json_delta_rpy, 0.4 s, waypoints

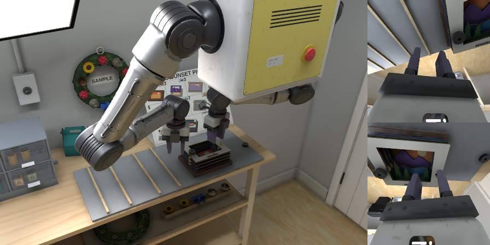R 253 -56 116, -1 0 -100, 23 -97 0, 37. L 247 126 126, 0 -1 -100, -56 -83 1, 37. Base. Camera -609 593 814, 74 -43 -51, -50 -87 1

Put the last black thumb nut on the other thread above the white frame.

{"right": {"position": {"x": 12.3, "y": -99.2, "z": 0.0}, "rotation": {"roll": -0.1, "pitch": 0.3, "yaw": 0.4}}, "left": {"position": {"x": -0.7, "y": -51.5, "z": 0.0}, "rotation": {"roll": 0.0, "pitch": 0.1, "yaw": 37.9}}, "base": {"forward": -0.1, "left": -0.2, "turn_left": 0.1}}
